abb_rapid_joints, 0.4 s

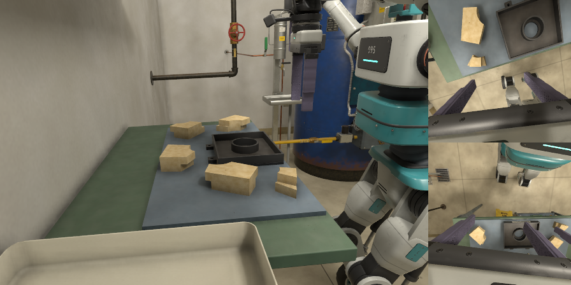R joints 147 31 -108 98 139 -98 63, 347 -126 334, 0 0 -100, 0 100 0, 128. L joints 123 47 -99 110 116 -97 63, 389 200 212, 0 0 -100, 0 -100 0, 128. Torso joints 342. Base. Camera 546 931 356, 9 -94 -33, -100 -8 -4
T_ROB_R: MoveAbsJ [147.3,30.7,-108.1,98.2,139.3,-97.7,62.9], vmax, fine, tool0;
T_ROB_R: g_MoveTo 128.0;
T_ROB_L: MoveAbsJ [122.8,47.4,-99.1,110.4,115.9,-96.7,62.8], vmax, fine, tool0;
T_ROB_L: g_MoveTo 128.0;
Set_torso [342.3];
Set_base [0.0,0.0,0.0];

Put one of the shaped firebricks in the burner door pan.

T_ROB_R: MoveAbsJ [147.4,30.8,-108.0,98.3,139.4,-97.7,63.0], vmax, fine, tool0;
T_ROB_L: MoveAbsJ [122.9,47.5,-99.0,110.5,116.0,-96.7,62.9], vmax, fine, tool0;
Set_base [87.2,2.4,3.3];
